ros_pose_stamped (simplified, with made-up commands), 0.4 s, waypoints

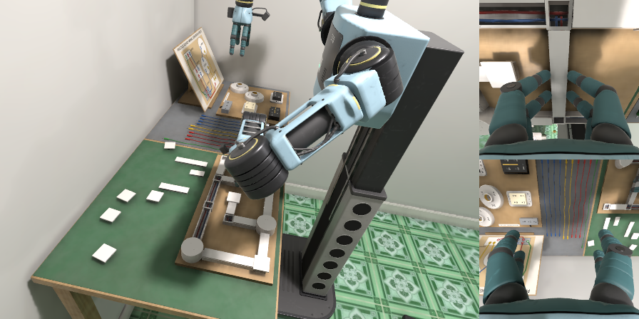R 390 -265 361, 0 0 -100, 0 100 0, 112, tips 19 -66 131, 19 66 131, -19 66 131, -19 -66 131. L 285 91 36, 0 0 -100, -3 -100 0, 23, tips 18 19 130, 19 -20 131, -19 -20 131, -19 20 131. Base. Camera 261 776 658, 6 -79 -62, -98 -15 10
right_pose: {position: {x: 0.3900, y: -0.2649, z: 0.3610}, orientation: {x: 0.000, y: -1.000, z: -0.001, w: 0.001}}
right_gripper: {position: 0.1117}
right_thumb: {thumb_x: 0.0186, thumb_y: -0.0659, thumb_z: 0.1312}
right_index: {index_x: 0.0186, index_y: 0.0657, index_z: 0.1312}
right_middle: {middle_x: -0.0186, middle_y: 0.0657, middle_z: 0.1312}
right_ring: {ring_x: -0.0186, ring_y: -0.0657, ring_z: 0.1312}
left_pose: {position: {x: 0.2852, y: 0.0907, z: 0.0363}, orientation: {x: -1.000, y: 0.013, z: -0.001, w: 0.002}}
left_gripper: {position: 0.0229}
left_thumb: {thumb_x: 0.0182, thumb_y: 0.0191, thumb_z: 0.1300}
left_index: {index_x: 0.0186, index_y: -0.0200, index_z: 0.1310}
left_middle: {middle_x: -0.0186, middle_y: -0.0197, middle_z: 0.1309}
left_ring: {ring_x: -0.0186, ring_y: 0.0196, ring_z: 0.1306}
base: {forward: 0.0000, left: 0.0000, turn_left: 0.000}

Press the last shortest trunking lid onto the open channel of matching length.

right_pose: {position: {x: 0.3905, y: -0.2650, z: 0.3605}, orientation: {x: 0.000, y: -1.000, z: 0.000, w: 0.001}}
left_pose: {position: {x: 0.3132, y: 0.0866, z: 0.0720}, orientation: {x: -1.000, y: 0.008, z: 0.002, w: 0.002}}
left_gripper: {position: 0.0308}
left_thumb: {thumb_x: 0.0182, thumb_y: 0.0237, thumb_z: 0.1310}
left_index: {index_x: 0.0186, index_y: -0.0241, index_z: 0.1310}
left_middle: {middle_x: -0.0186, middle_y: -0.0243, middle_z: 0.1308}
left_ring: {ring_x: -0.0186, ring_y: 0.0239, ring_z: 0.1306}
base: {forward: -0.0001, left: 0.0001, turn_left: 0.000}
